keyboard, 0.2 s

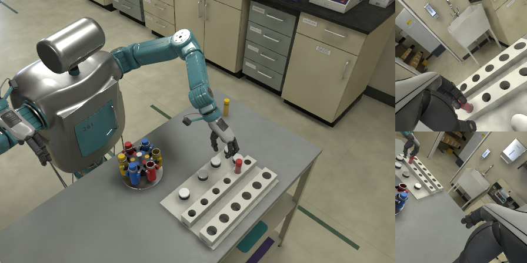R -463 694 625, 0 100 0, 82 0 -57, 96, tips 15 -12 123, 21 106 124, 4 106 125. L 93 880 789, -1 100 0, -83 -1 56, 34, tips 15 -22 124, 21 -71 125, 4 -72 125. Base. Camera 1016, 0 70 71, 100 -1 0

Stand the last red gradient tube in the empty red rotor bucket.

L> d35 f7 s7
